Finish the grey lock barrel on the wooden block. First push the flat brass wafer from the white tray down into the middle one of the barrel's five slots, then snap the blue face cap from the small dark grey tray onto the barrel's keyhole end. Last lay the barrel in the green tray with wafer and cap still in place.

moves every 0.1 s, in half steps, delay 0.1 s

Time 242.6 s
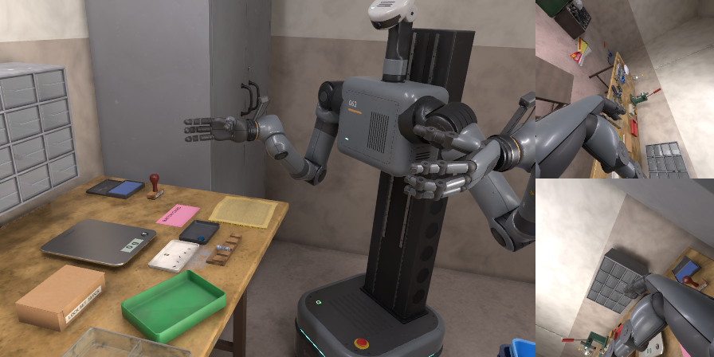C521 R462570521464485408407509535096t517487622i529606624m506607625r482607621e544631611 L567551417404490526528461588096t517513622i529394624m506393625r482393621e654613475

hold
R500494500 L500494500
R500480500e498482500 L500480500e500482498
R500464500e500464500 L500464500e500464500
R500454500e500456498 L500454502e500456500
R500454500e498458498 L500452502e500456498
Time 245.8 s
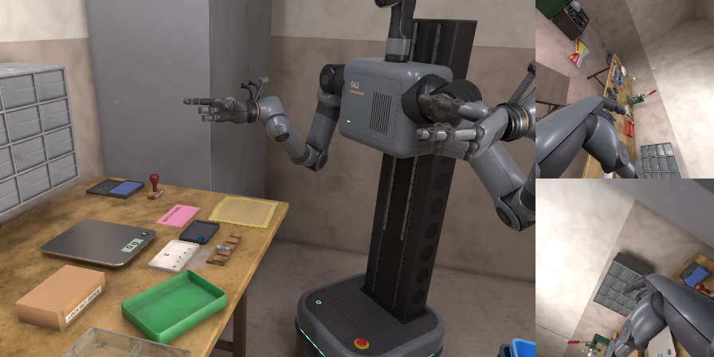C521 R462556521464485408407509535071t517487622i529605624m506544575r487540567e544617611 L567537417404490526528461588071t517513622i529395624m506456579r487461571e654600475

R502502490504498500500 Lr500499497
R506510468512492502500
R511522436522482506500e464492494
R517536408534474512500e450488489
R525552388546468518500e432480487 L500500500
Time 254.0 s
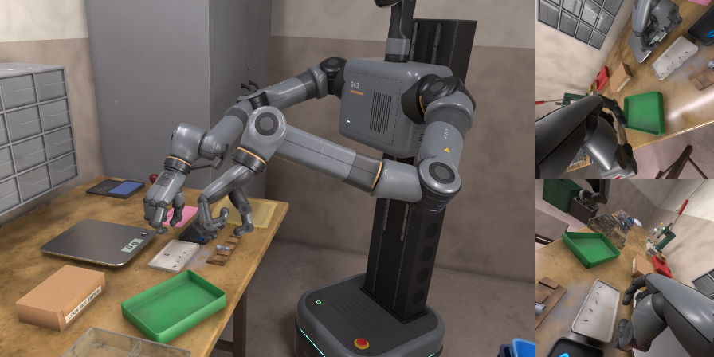C521 R446619467498600497456497410010t517528608i526567609m506544575r487540567e490566574 L485598420517589458598486511017t518478608i526432609m506456575r487460567e585577445

R498512484504496498500t500498500i500495500 Lt500500499i500502500
R500516488502496500500t500499500 Lt500494498i499507497m500500498r500500498
R500518490500498500500t500501500i500498500 Lt499500500i500501500m500501500r500500499
R498516492t501502498i500496498 Lt500495499i500503499m500500499r500500499
R498512494t501508496i499491495m500500497r500500497 Lt500501501i500496502m500500501r500500501
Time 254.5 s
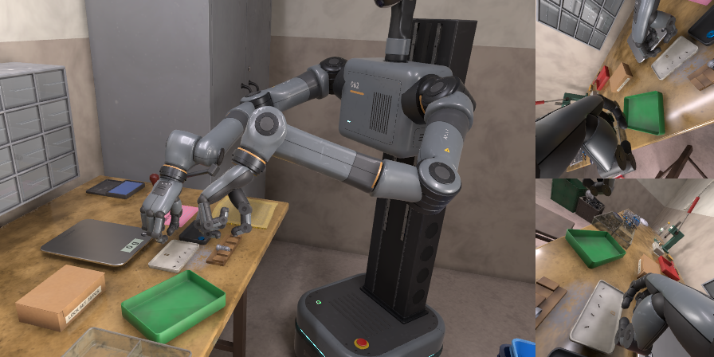C521 R446624463500600500460500408005t517531608i525560609m506544575r487540567e494566566 L485598420517589458598486511010t517473607i525438607m506456574r487460566e585577445

R498508496t500501500i500501500m500500499r500500499
R500506498m500500501r500500501
Ri500505503
Rm500500501r500500501 Li500499500
R500500500
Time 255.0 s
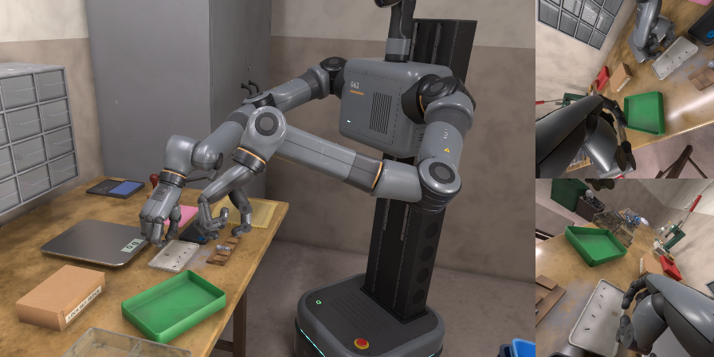C521 R445626462500600500460500409003t518533607i525560609m506544575r487540567e495566564 L485598420517589458598486511012t517474607i526434609m506456575r487460567e585577445

hold
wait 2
R502508498500506500500
R506516496500510500500
R504518494500508500500
R500514496500506500500
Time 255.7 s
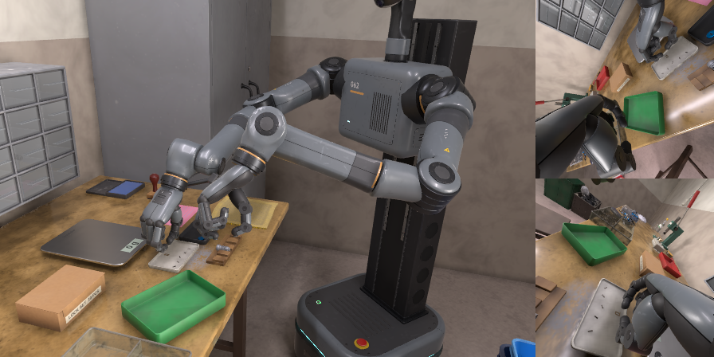C521 R446628462500600500455500410003t518533607i525560609m506544575r487540567e496567564 L485598420517589458598486511013t517474607i526433609m506456575r487460567e585577445

R500508498
hold
hold
R500500500
R500502500
R498504498
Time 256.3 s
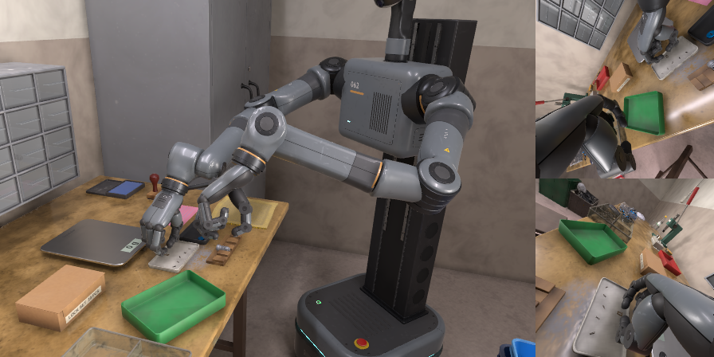C521 R446630461500600500454500411003t518533607i525560609m506544575r487540567e497568562 L485598420517589458598486511013t517474607i526433609m506456575r487460567e585577445

R498506498
R498504496
R496504498
R496504498
R498504498
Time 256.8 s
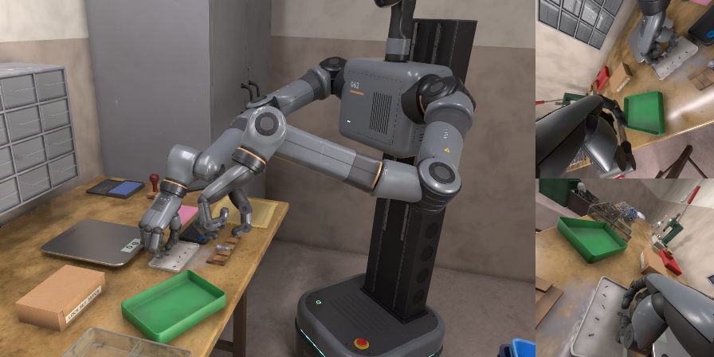C521 R445632461500600500454500411003t518533607i525560609m506544575r487540567e499568560 L485598420517589458598486511013t517474607i526433609m506456575r487460567e585577445

R498504498
R496504498
R496504498
R498504498
R498506498
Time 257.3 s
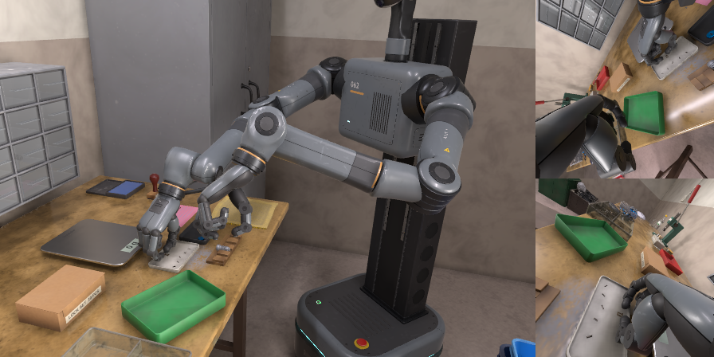C521 R444633460500600500454500411003t518533607i525560609m506544575r487540567e500568557 L485598420517589458598486511013t517474607i526433609m506456575r487460567e585577445

R500500500
R502500502
hold
R500500502
hold
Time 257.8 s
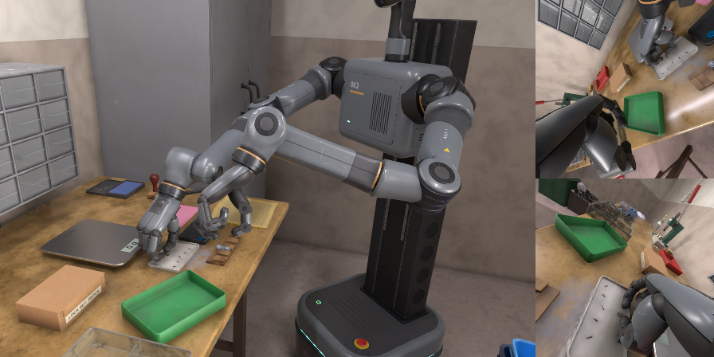C521 R444633460500600500454500411003t518533607i525560609m506544575r487540567e501568557 L485598420517589458598486511013t517474607i526433609m506456575r487460567e585577445

hold
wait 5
Rt500505500i500495500
hold
Rt500505500i500495500
Rt500503500i500495500
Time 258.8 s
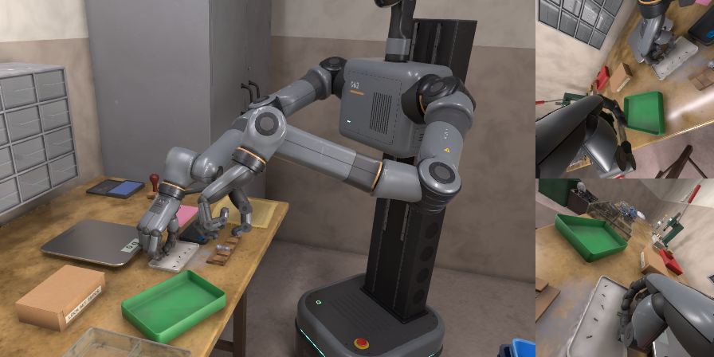C521 R444633460500600500454500411000t518536607i525556609m506544575r487540567e501568557 L485598420517589458598486511013t517474607i526433609m506456575r487460567e585577445

Rt499500500i500498500
R500502500t500500499i500498499m500500499r500500499
Rt501503498i500497498m500500497r500500497
hold
Rt501504498i500497498m500500497r500500497
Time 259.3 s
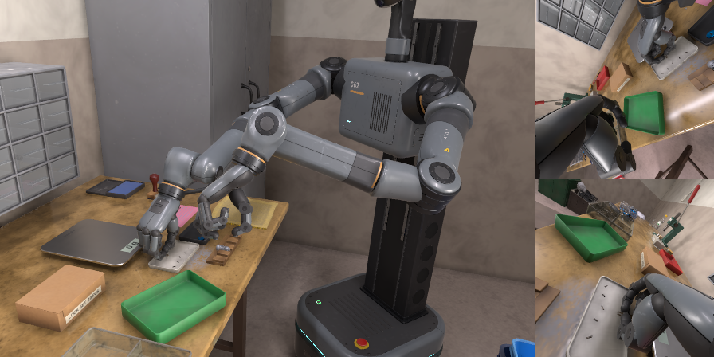C521 R444633460500600500454500411000t517537607i525554609m506544574r487540566e501567557 L485598420517589458598486511013t517474607i526433609m506456575r487460567e585577445

Rm500500497r500500497
R502504500m500500497r500500497
hold
R500502502m500500497r500500497
hold
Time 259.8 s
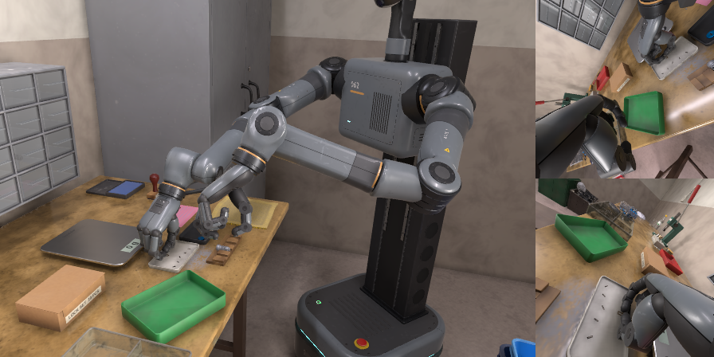C521 R444633460500600500454500411000t517537607i525554609m506544569r487540561e501568557 L485598420517589458598486511013t517474607i526433609m506456575r487460567e585577445

Rm500500497r500501498
hold
R500504500
hold
hold
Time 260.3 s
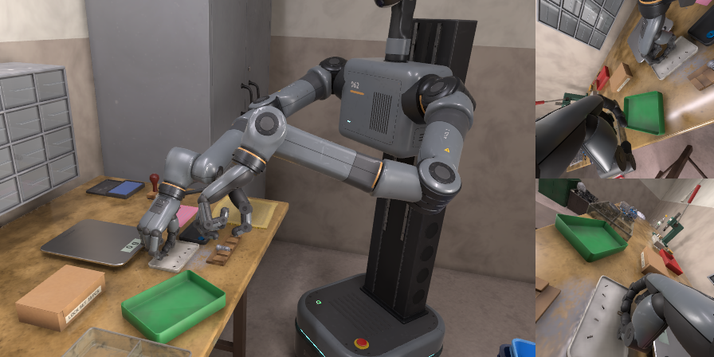C521 R444633460500600500454500411000t517537607i525554609m506544566r487541558e501568557 L485598420517589458598486511013t517474607i526433609m506456575r487460567e585577445

R500494500
R500486500
R500480500
R502478500
R500486500
